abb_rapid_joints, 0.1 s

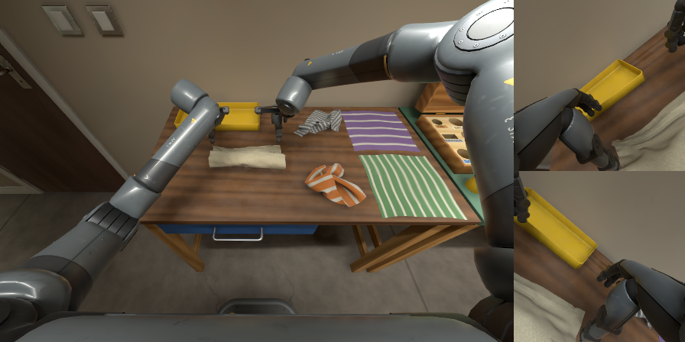R joints 108 37 -126 70 -85 32 -120, 693 -75 942, 1 -1 -100, 100 1 1, 85, tips 16 -4 124, 28 97 125, 6 97 125, -17 98 122. L joints 38 25 -27 89 19 -79 36, 687 157 943, 0 0 -100, -100 0 0, 85, tips 17 4 124, 28 -97 125, 6 -97 125, -17 -97 121. Torso joints 669. Base. Head 0 52. Camera 125 0 1417, 62 0 -79, 0 -100 0
T_ROB_R: MoveAbsJ [107.5,36.9,-126.1,69.5,-85.0,32.2,-120.5], vmax, fine, tool0;
T_ROB_R: g_MoveTo 84.8;
T_ROB_R: Set_thumb [16.4,-4.4,123.7];
T_ROB_R: Set_index [28.2,96.9,124.6];
T_ROB_R: Set_middle [5.6,97.0,124.5];
T_ROB_R: Set_ring [-17.1,97.6,121.5];
T_ROB_L: MoveAbsJ [37.9,24.8,-26.8,89.3,18.9,-79.5,35.7], vmax, fine, tool0;
T_ROB_L: g_MoveTo 84.7;
T_ROB_L: Set_thumb [16.7,4.2,123.7];
T_ROB_L: Set_index [28.2,-97.0,124.9];
T_ROB_L: Set_middle [5.6,-97.1,124.9];
T_ROB_L: Set_ring [-17.1,-97.3,121.2];
Set_torso [668.7];
Set_base [0.0,0.0,0.0];
Set_head [0.1,52.0];

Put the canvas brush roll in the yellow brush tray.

T_ROB_R: MoveAbsJ [109.5,39.9,-125.6,76.3,-90.4,33.4,-114.7], vmax, fine, tool0;
T_ROB_R: Set_thumb [16.5,-4.3,123.7];
T_ROB_R: Set_index [28.0,96.2,124.6];
T_ROB_R: Set_middle [5.6,97.3,124.5];
T_ROB_R: Set_ring [-16.9,97.9,121.5];
T_ROB_L: MoveAbsJ [35.0,25.6,-26.4,94.5,18.5,-81.9,36.3], vmax, fine, tool0;
T_ROB_L: Set_thumb [16.8,4.1,123.7];
T_ROB_L: Set_index [28.0,-96.8,124.8];
T_ROB_L: Set_middle [5.6,-97.7,124.8];
T_ROB_L: Set_ring [-17.1,-97.8,121.1];
Set_torso [667.5];
Set_head [0.2,51.9];
